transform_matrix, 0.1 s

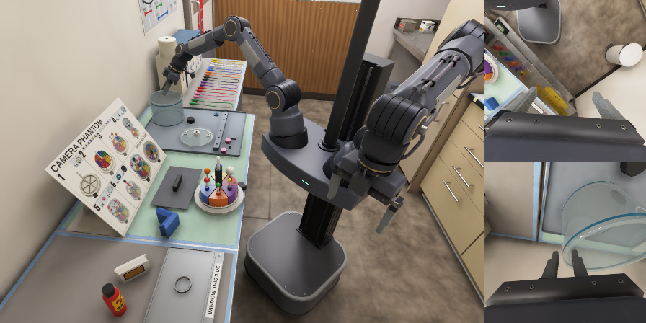R 291 -789 123, 50 -21 -84, 40 92 0, 25. L 397 322 308, 0 0 -100, 0 100 0, 110. Base. Camera 854 459 758, -52 -58 -63, -76 64 4
right matrix: -0.772 0.396 0.498 0.291 0.336 0.918 -0.211 -0.789 -0.540 0.005 -0.842 0.123; gripper: 0.025
left matrix: -1.000 0.000 -0.002 0.397 0.000 1.000 0.002 0.322 0.002 0.002 -1.000 0.308; gripper: 0.110
base: 0.000 0.000 0.000

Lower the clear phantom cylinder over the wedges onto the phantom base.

right matrix: -0.771 0.397 0.498 0.291 0.335 0.918 -0.212 -0.789 -0.542 0.003 -0.841 0.117
left matrix: -1.000 0.000 -0.001 0.397 0.000 1.000 0.001 0.322 0.001 0.001 -1.000 0.308
